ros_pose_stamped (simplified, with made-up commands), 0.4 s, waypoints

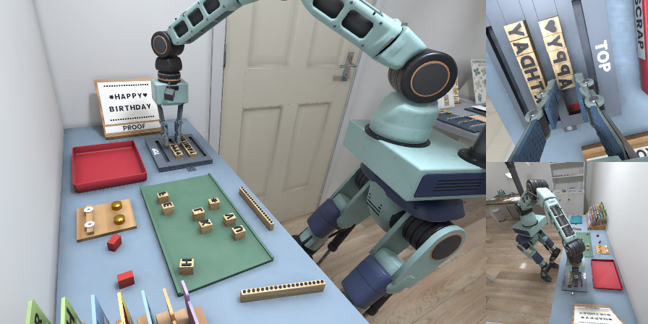R 583 -284 42, 0 0 -100, 96 29 0, 23. Base. Camera 546 547 427, -21 -85 -48, -98 19 9
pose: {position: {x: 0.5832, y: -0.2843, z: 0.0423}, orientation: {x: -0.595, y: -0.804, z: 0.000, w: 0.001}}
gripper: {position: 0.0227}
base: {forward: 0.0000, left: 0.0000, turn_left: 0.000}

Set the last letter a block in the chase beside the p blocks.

pose: {position: {x: 0.5822, y: -0.2849, z: 0.0423}, orientation: {x: -0.595, y: -0.804, z: 0.001, w: 0.002}}
gripper: {position: 0.0377}
base: {forward: 0.0000, left: -0.0007, turn_left: 0.000}
